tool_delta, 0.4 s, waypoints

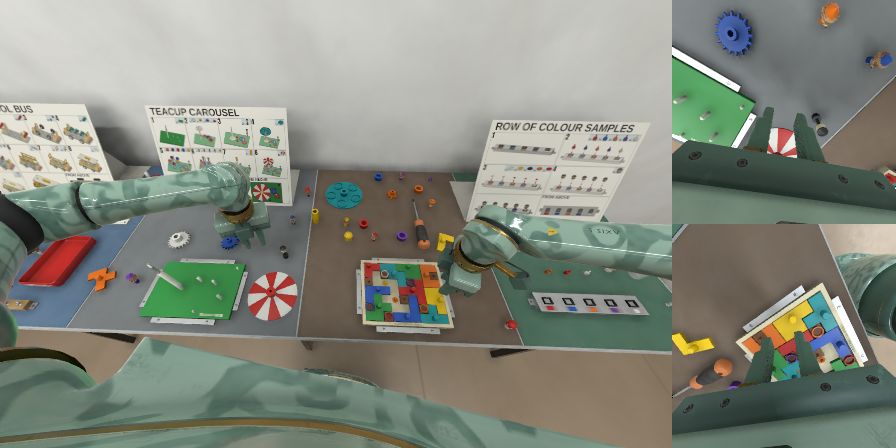R 258 506 204, 1 100 -1, -40 0 -92, 28. L -216 507 319, -1 100 -1, 95 1 30, 28. Base. Camera 584, 0 80 60, 100 0 0

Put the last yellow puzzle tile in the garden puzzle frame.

R499406500500499579500 L532387502501500427500 B500500500
